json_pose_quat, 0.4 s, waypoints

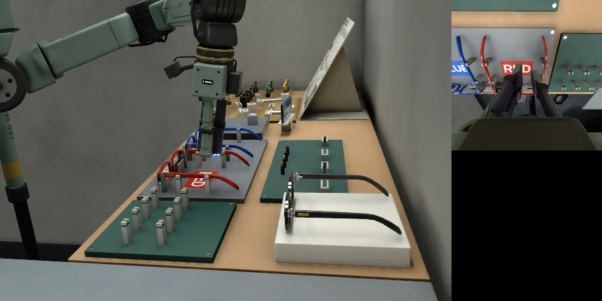R 693 -71 886, -15 0 -99, 1 -100 0, 16. Camera 903 -825 1119, -22 93 -30, 98 21 -7
{"arm": {"position": [0.693, -0.071, 0.886], "rotation": [0.001, 0.997, 0.003, -0.077], "gripper": 0.016}}

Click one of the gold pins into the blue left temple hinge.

{"arm": {"position": [0.792, 0.060, 0.883], "rotation": [0.001, 1.000, 0.004, -0.013]}}
